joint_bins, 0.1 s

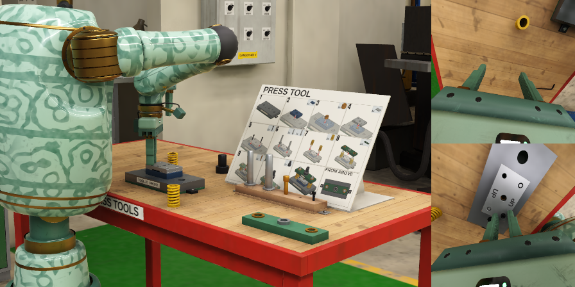R joints 101 -1 -112 110 111 -81 168, 299 50 69, -1 -1 -100, -56 -83 2, 20. L joints 84 62 -75 114 126 -118 15, 431 303 159, -1 0 -100, -97 -26 0, 72. Torso joints 351. Base. Camera -397 -1616 439, 47 87 -18, 88 -47 0

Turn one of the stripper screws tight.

128 128 128 128 128 128 128 60 128 128 128 128 128 128 128 167 128 128 128 128
